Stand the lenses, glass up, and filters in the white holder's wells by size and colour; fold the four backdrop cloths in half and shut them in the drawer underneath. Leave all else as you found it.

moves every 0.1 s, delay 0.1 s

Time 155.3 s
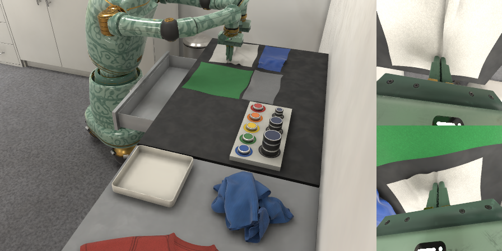C538 R549691631501600500405501531002e482644602 L563693673500600500405500531002e525656732

R503495499500500503500
R507496498501500504532
R508497497501500503500
R507498497
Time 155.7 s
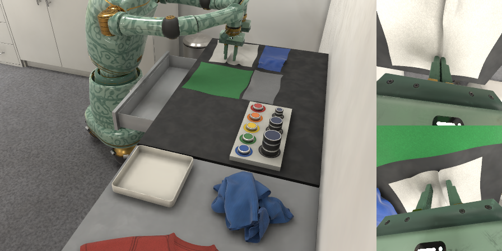C538 R551690630496600501405496531034e484642608 L563693673500600500405500531002e525656732

R504501499
R502504500
R501505500
R500504500
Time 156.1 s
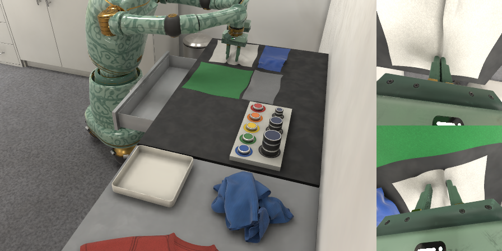C538 R552691630496600501405496531034e485642609 L563693673500600500405500531002e525656732

hold
R499502500
hold
hold
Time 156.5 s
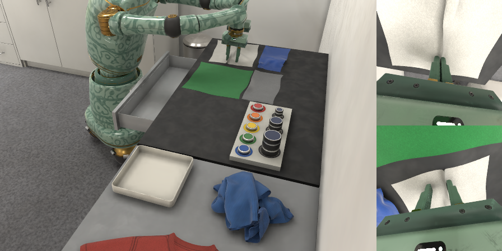C538 R552691630496600501405496531034e485643609 L563693673500600500405500531002e525656732

R499502500500500500494
R498502501500500501490
R497502501
R496502501500500501497
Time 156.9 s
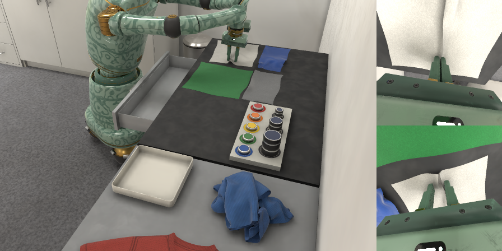C538 R552691630496600501405496531024e485643609 L563693673500600500405500531002e525656732

R496502501
R496502501501500500495
hold
R497501501500500501500
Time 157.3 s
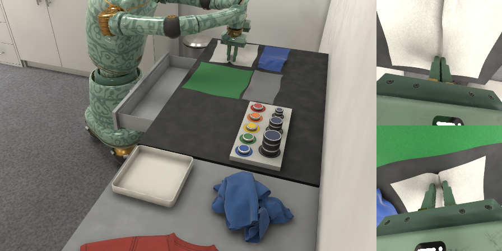C538 R551691630497600501405497531017e484643607 L563693673500600500405500531002e525656732

hold
hold
hold
R497502501500500501494
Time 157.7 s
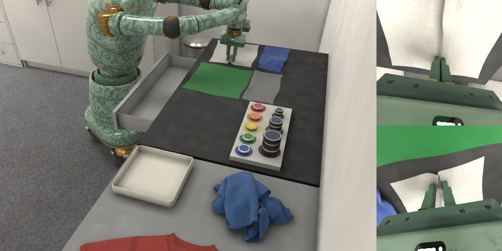C538 R551691630497600501405496531017e484643607 L563693673500600500405500531002e525656732

R496502501500500501492
R496501501
R496501501501500500495e500505496
R496501501
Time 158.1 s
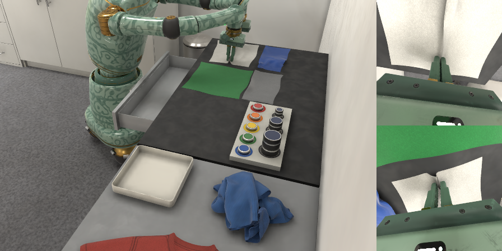C538 R550691631497600501405496531002e483643605 L563693673500600500405500531002e525656732

R496501501500500501500
hold
R498501501
hold
hold
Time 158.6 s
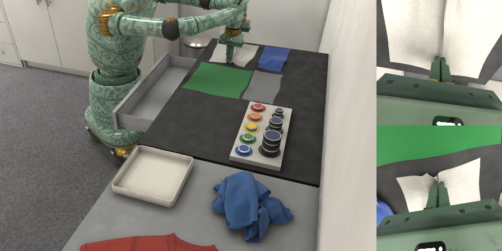C538 R549691631496600501405496531002e483644605 L563693673500600500405500531002e525656732

hold
R499498500500500500500 L500498500
R499493500 L499493500
R500487500500500499500 L499486500
R499482501499500498500 L499480501
R499480501 L499478501
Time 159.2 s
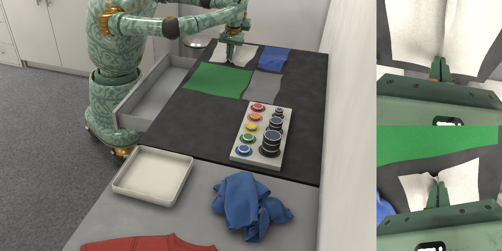C538 R549689631497600501405496531002e483642604 L563690673500600500405500531002e525654732

R499478500500500499500 L499476500
R499477500500500498500 L499475500
R499477500499500498500 L498476500501500500500
R498478501 L498476501
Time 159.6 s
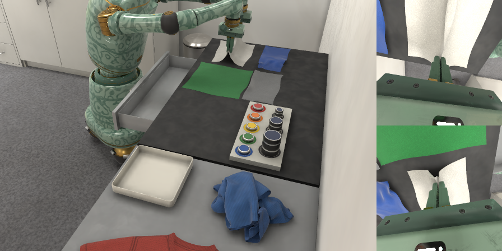C538 R548678631500600500405500531002e482635605 L562678673500600500405500531002e524645730

R497478501 L497476501
R496478502 L497476501
R495480502 L496477501
R492483503 L493479502
